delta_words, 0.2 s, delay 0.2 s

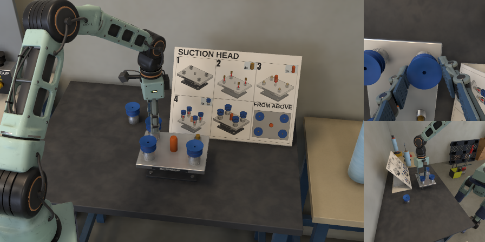R -87 966 1151, 0 100 1, -19 -1 98, 50. Base. Camera 1930, 0 64 77, 100 0 0

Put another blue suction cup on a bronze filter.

R right 2 up 1 tipnear 1 cw 55 close 9
